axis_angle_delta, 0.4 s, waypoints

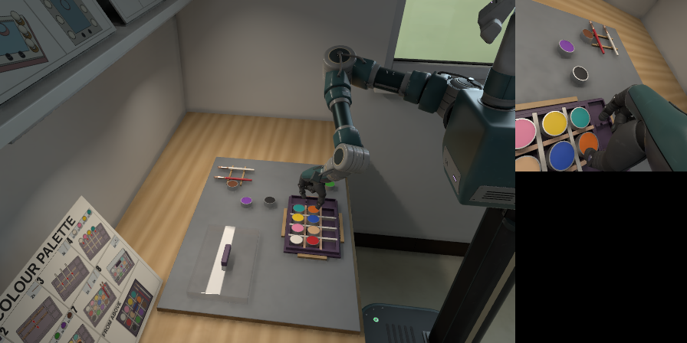R 426 -70 72, 0 0 -100, 71 -71 0, 28, tips 15 17 124, 15 76 125, 6 44 71, -10 41 62, -22 40 56. Base. Camera 475 836 798, 10 -81 -57, -99 -13 1

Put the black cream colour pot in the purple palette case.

position: 11.5 -2.9 0.3; rotation: 0.17 -0.09 0.98 0.5; gripper: 2.8; thumb: 0.0 0.0 0.0; index: 0.1 0.1 0.0; middle: 0.0 -0.1 0.3; ring: 0.0 0.0 0.4; little: 0.1 0.0 0.3
base: 0.0 0.0 0.0
